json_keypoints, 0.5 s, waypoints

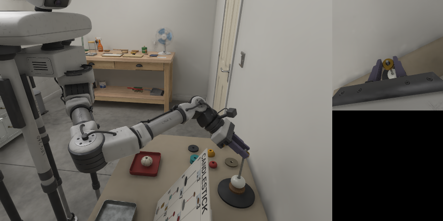R 887 -121 201, 79 -23 -57, -28 -96 0, 31. Base. Camera 695 -685 617, -13 89 -44, 99 14 0
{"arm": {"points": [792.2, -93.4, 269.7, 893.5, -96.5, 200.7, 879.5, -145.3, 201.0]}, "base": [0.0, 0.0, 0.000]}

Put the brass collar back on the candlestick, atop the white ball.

{"arm": {"points": [791.8, -93.3, 175.3, 889.0, -111.1, 106.4, 883.4, -130.3, 106.5]}, "base": [-0.1, 0.0, 0.000]}
